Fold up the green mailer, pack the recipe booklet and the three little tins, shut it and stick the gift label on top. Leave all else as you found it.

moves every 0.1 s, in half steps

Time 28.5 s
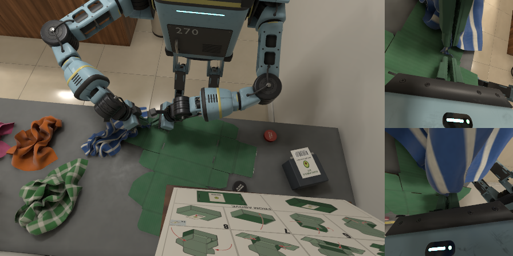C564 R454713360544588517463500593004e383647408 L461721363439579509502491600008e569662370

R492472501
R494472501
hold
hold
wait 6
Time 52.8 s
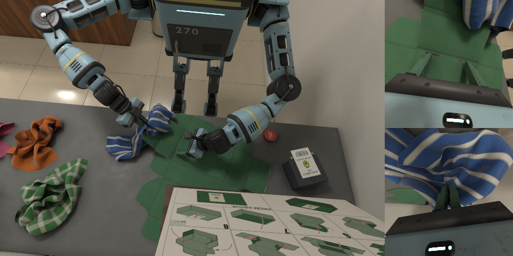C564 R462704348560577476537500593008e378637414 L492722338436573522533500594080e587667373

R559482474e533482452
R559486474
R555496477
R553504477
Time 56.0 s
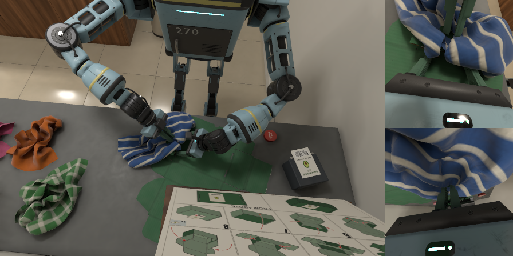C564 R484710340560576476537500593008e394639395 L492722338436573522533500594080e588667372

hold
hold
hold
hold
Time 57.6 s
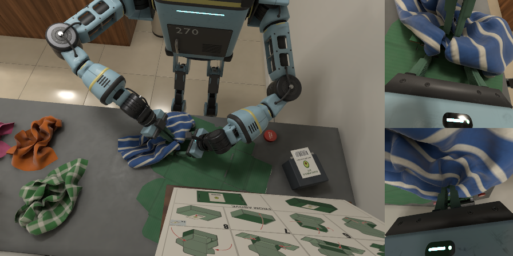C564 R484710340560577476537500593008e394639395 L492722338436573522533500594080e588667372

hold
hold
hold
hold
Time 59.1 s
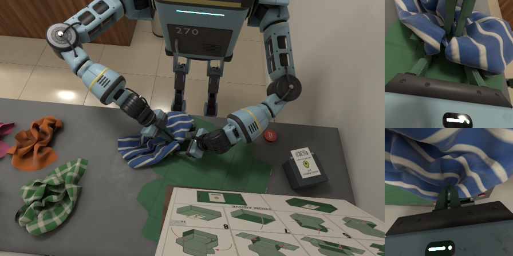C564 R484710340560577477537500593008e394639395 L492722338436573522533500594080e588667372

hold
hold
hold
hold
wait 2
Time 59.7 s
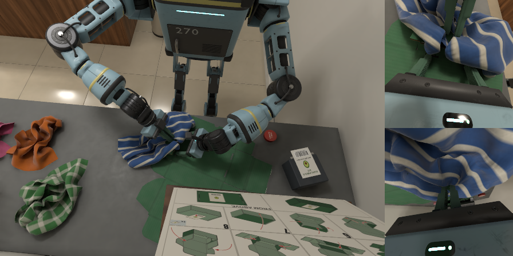C564 R484710340560577477537500593008e394639395 L492722338436573522533500594080e588667372

hold
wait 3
R492482499e493482505
R480456501
R459450509
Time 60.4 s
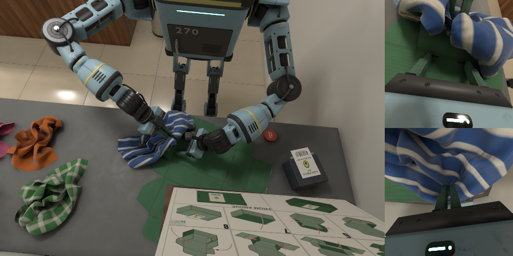C564 R481703340560577477537500593008e392636397 L492722338436573522533500594080e588667373

R439462520
R421472527
R414476531
R412476533
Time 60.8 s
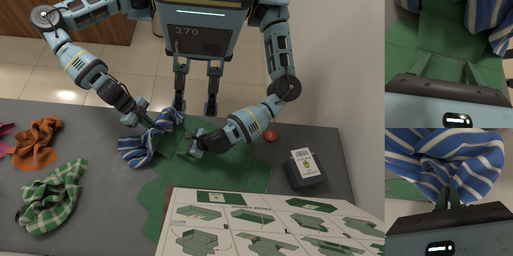C564 R465697346560577476537500593008e381634409 L492722338436573522533500594080e588667373

R414470532
R422466529
R435466525e469488560
R462478512
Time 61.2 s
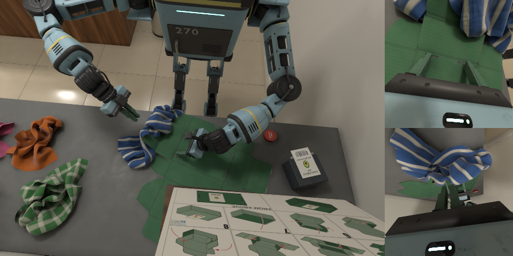C564 R449690352560576476537500593008e372632425 L492722338436573522533500594080e588667372

hold
R500500498
hold
hold
hold
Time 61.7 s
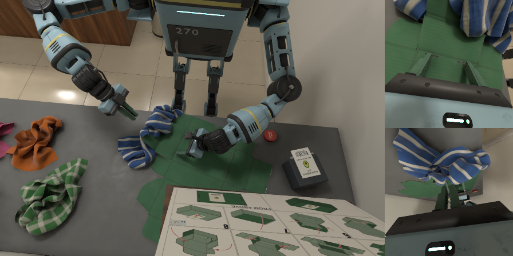C564 R449689353560577476537500593008e371632426 L492722338436573522533500594080e588667372

R489536496500500500540
R481570493500500500540
R482586491500500500540
R492584489500500500540
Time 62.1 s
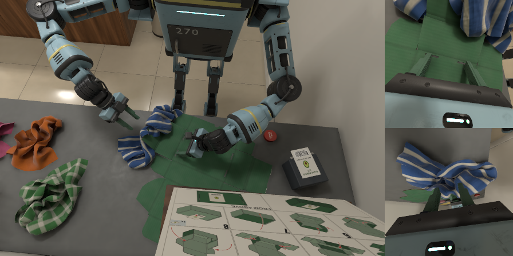C564 R446703351560577476537500593050e372636425 L492722338436573522533500594080e588667372

R512582486500502500537e517524467
R530574483
R537562482
R534552484
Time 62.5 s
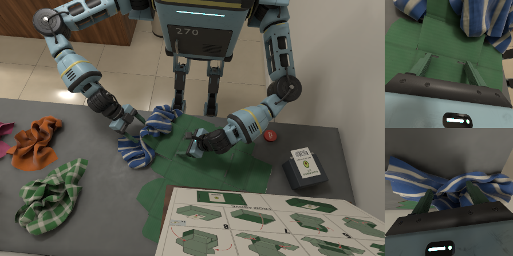C564 R452718348560576476537500593080e376642417 L492722338436573522533500594080e588667372

R526536488
R517524491
R508514497
hold
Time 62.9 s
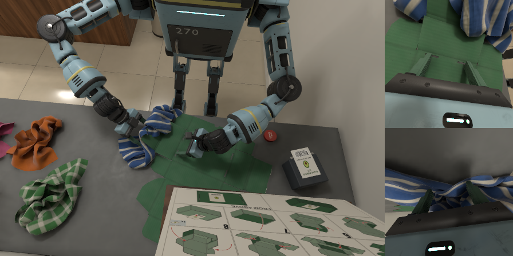C564 R455721346560576475538501593080e379645413 L492722338436573522533500594080e588667372

R500506500502500500490
R500506500502500500490
R500506502502500500490
R500506502502498502490
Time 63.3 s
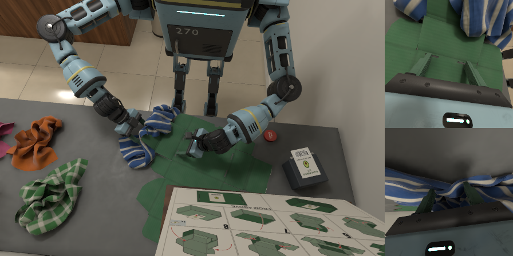C564 R455722346560576474538501593062e379645413 L492722338436573522533500594080e588667372

R500506502504498501490
R500506502504500499490
R500506502502500500490
R498506502502500500490
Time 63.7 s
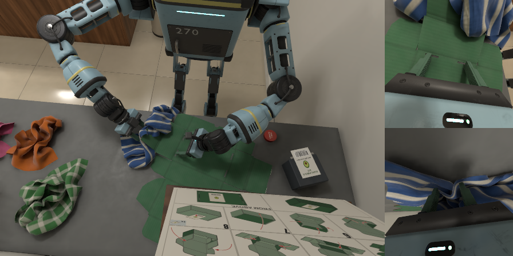C564 R455722346560576475538501593043e379645413 L492722338436573522533500594080e588667372

R498506502502500500490
R498506502502500502490
R498506502502498502490
R500506502504498499490
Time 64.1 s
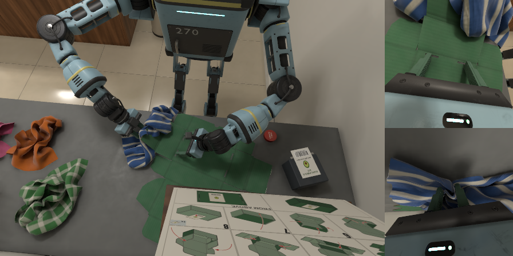C564 R455721346560576475537501593024e379645413 L492722338436573522533500594080e588667372

R500506502504500499490
R500506502502500502490
R500506502502500502490
R498506500502500500494
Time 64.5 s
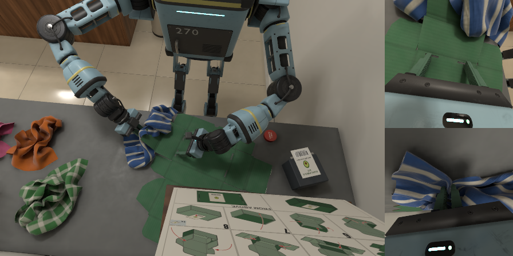C564 R455722346560576476538500593006e379645412 L492722338436573522533500594080e588667372

R498506500502500500494
hold
hold
hold
R498506500500500500490
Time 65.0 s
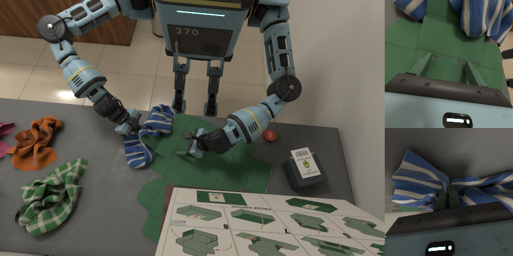C564 R455722346560576476538500593005e379645413 L492722338436573522533500594080e588667372

hold
hold
R498506500502500502500
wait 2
R484476503
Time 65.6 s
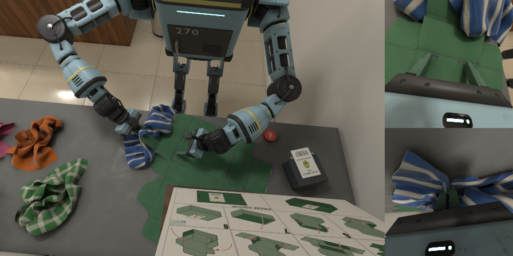C564 R455722346560576475538500593004e379645413 L492722338436573522533500594080e588667372

R468446503
R456422503
R448420505
R440422506503500506500e477460542
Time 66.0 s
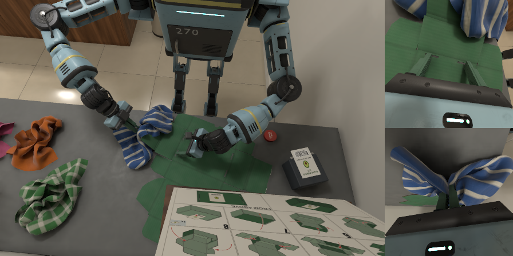C564 R446707348559577476538500593004e374639421 L492722338436573522533500594080e588667372

R438430504506500509500
R460458503
R486488500
hold
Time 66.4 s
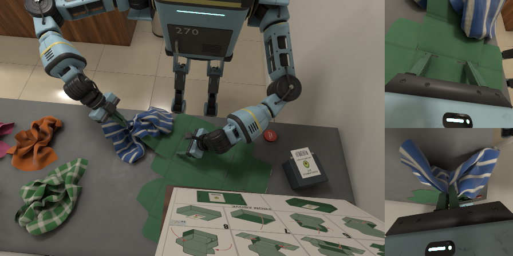C564 R438698349556580477538500593004e371634426 L492722338436573522533500594080e588667372

hold
hold
hold
hold
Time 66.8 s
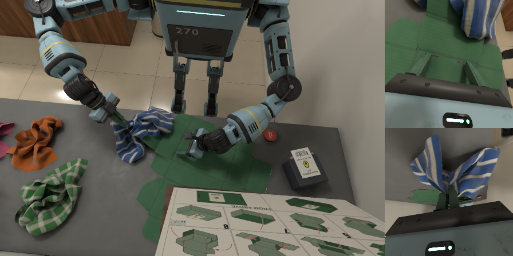C564 R438697349556580477538500593004e371634426 L492722338436573522533500594080e588667372

hold
hold
hold
hold
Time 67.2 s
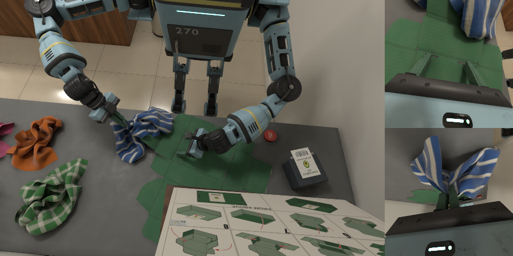C564 R438698349556580477538500593004e371634426 L492722338436573522533500594080e588667372

hold
hold
hold
hold
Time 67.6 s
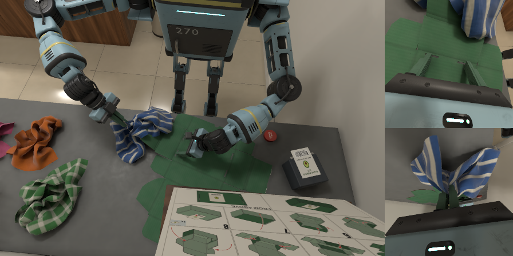C564 R438698349556580477538500593004e371634426 L492722338436573522533500594080e588667372

hold
hold
hold
hold
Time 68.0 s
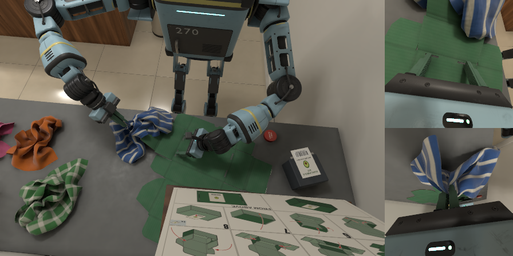C564 R438698349556580477538500593004e371634426 L492722338436573522533500594080e588667372

R473482498503500508500
R445464499507500515500
R435458499507500517500
R441466500506500513500
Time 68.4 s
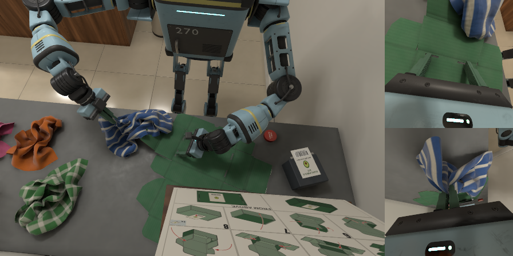C564 R428691349548585480538500593004e370631428 L492722338436573522533500594080e588667372

R465480500503500508500
hold
R500502498
hold
